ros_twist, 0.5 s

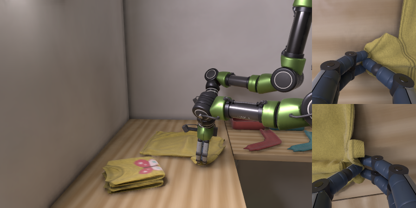R 458 -323 50, 11 -1 -99, 7 -100 2, 0, tips 0 -11 143, 12 2 146, -12 0 145. L 431 20 24, 10 0 -99, 0 -100 0, 0, tips 0 6 145, 12 -3 147, -12 -3 146. Base. Camera 283 991 467, 31 -92 -23, -95 -31 -3

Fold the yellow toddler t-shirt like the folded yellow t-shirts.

right_twist: {linear: {x: -0.004, y: 0.054, z: 0.038}, angular: {x: -0.15, y: -0.07, z: 0.02}}
right_gripper: {position: 0.000}
right_thumb: {thumb_x: 0.000, thumb_y: 0.000, thumb_z: 0.000}
right_index: {index_x: 0.000, index_y: 0.000, index_z: 0.000}
right_middle: {middle_x: 0.000, middle_y: 0.000, middle_z: 0.000}
left_twist: {linear: {x: 0.000, y: 0.000, z: 0.000}, angular: {x: 0.00, y: 0.00, z: 0.00}}
left_gripper: {position: 0.000}
left_thumb: {thumb_x: 0.000, thumb_y: 0.000, thumb_z: 0.000}
left_index: {index_x: 0.000, index_y: 0.000, index_z: 0.000}
left_middle: {middle_x: 0.000, middle_y: 0.000, middle_z: 0.000}
cmd_vel: {linear: {x: 0.000, y: 0.000}, angular: {z: 0.000}}
